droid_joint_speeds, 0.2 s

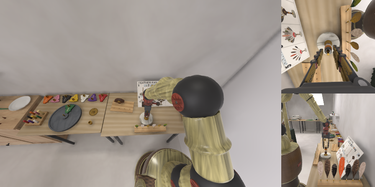R joints -28 5 36 104 -1 34 -70, 448 218 150, 0 0 -100, -99 -13 0, 38. Torso joints 254. Base. Camera 51 208 938, 61 11 -79, 17 -98 0

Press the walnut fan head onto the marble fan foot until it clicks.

[-0.14, 0.00, -0.07, -0.07, 0.07, 0.12, 0.13, 0.66, 0.000, 0.000, 0.000, 0.00]
